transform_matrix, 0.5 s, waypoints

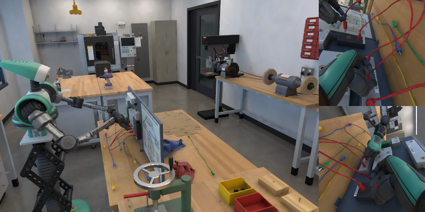R 579 -138 184, 50 19 -84, -9 98 17, 0, tips 16 36 105, 19 50 108, 7 44 65, -10 42 58, -22 42 52. L 614 59 85, 59 -8 -80, -8 98 -17, 0, tips 18 -39 106, 19 -52 107, 7 -44 66, -10 -41 58, -22 -41 52. Base. Camera 374 -1691 854, 27 91 -31, 96 -29 -4
right matrix: -0.862 -0.092 0.499 0.579 0.007 0.981 0.194 -0.138 -0.507 0.171 -0.845 0.184; gripper: 0.000; thumb: 0.016 0.036 0.105; index: 0.019 0.050 0.108; middle: 0.007 0.044 0.065; ring: -0.010 0.042 0.058; little: -0.022 0.042 0.052
left matrix: -0.802 -0.084 0.592 0.614 -0.165 0.983 -0.085 0.059 -0.574 -0.165 -0.802 0.085; gripper: 0.000; thumb: 0.018 -0.039 0.106; index: 0.019 -0.052 0.107; middle: 0.007 -0.044 0.066; ring: -0.010 -0.041 0.058; little: -0.022 -0.041 0.052
base: 0.000 0.000 0.000

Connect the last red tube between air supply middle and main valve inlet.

right matrix: -0.862 -0.092 0.499 0.576 0.007 0.981 0.195 -0.092 -0.508 0.171 -0.844 0.193; thumb: 0.017 0.039 0.104; index: 0.020 0.045 0.104
left matrix: -0.802 -0.082 0.592 0.599 -0.163 0.983 -0.085 0.074 -0.575 -0.165 -0.801 0.117; gripper: 0.007; thumb: 0.018 -0.032 0.107; index: 0.017 -0.063 0.108; middle: 0.006 -0.044 0.074; ring: -0.010 -0.040 0.065; little: -0.022 -0.039 0.058
